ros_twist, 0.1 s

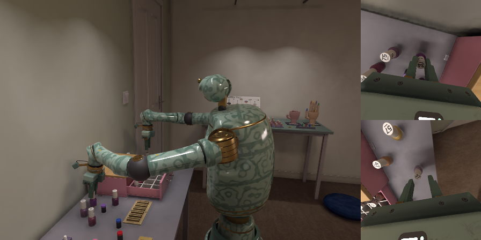R 575 -330 111, 1 0 -100, 1 -100 0, 37. L 668 200 64, 17 0 -99, 1 -100 0, 20. Base. Camera 97 1113 661, 17 -96 -23, -98 -18 1

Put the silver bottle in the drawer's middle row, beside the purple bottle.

right_twist: {linear: {x: 0.000, y: 0.000, z: 0.000}, angular: {x: 0.00, y: 0.00, z: 0.00}}
right_gripper: {position: 0.037}
left_twist: {linear: {x: -0.003, y: -0.001, z: 0.133}, angular: {x: 0.00, y: 0.00, z: 0.00}}
left_gripper: {position: 0.000}
cmd_vel: {linear: {x: 0.000, y: 0.000}, angular: {z: 0.00}}
